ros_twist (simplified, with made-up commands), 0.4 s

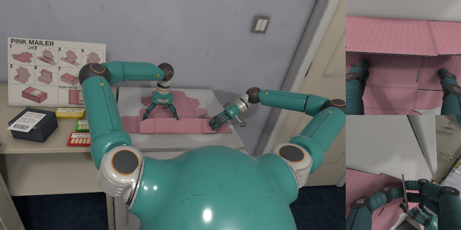R 464 -139 30, -16 75 -64, -61 43 66, 0, tips 0 -6 129, 12 9 129, -12 11 129. L 552 73 17, 1 -1 -100, 1 100 -1, 126, tips 0 75 145, 12 -74 147, -12 -74 147. Base. Camera -311 214 627, 81 -18 -55, -15 -98 11

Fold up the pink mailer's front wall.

right_twist: {linear: {x: 0.006, y: 0.004, z: 0.002}, angular: {x: -0.23, y: 0.45, z: -0.22}}
right_gripper: {position: 0.000}
right_thumb: {thumb_x: 0.000, thumb_y: 0.000, thumb_z: -0.002}
right_index: {index_x: 0.000, index_y: -0.001, index_z: -0.003}
right_middle: {middle_x: 0.000, middle_y: 0.000, middle_z: 0.000}
left_twist: {linear: {x: 0.000, y: 0.000, z: 0.000}, angular: {x: 0.00, y: 0.00, z: 0.00}}
left_gripper: {position: 0.117}
left_thumb: {thumb_x: 0.000, thumb_y: 0.000, thumb_z: 0.000}
left_index: {index_x: 0.000, index_y: 0.000, index_z: 0.000}
left_middle: {middle_x: 0.000, middle_y: 0.000, middle_z: 0.000}
cmd_vel: {linear: {x: 0.000, y: 0.000}, angular: {z: 0.000}}
